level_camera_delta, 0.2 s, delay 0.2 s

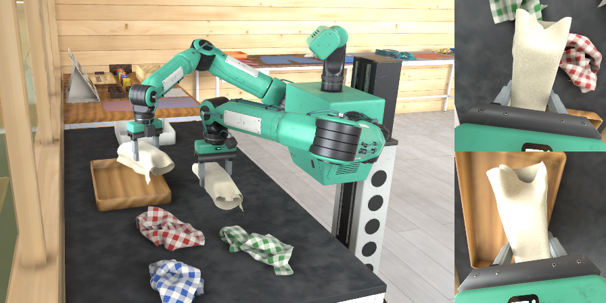R -266 542 1491, 1 100 1, 78 -1 62, 65. L -23 521 1229, 0 100 1, -95 0 -30, 65. Base. Camera 649, 1 33 94, 100 -2 0

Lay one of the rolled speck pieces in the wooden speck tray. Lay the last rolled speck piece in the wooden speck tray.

R494505496500532500490 L500499500500500500490 B500500500
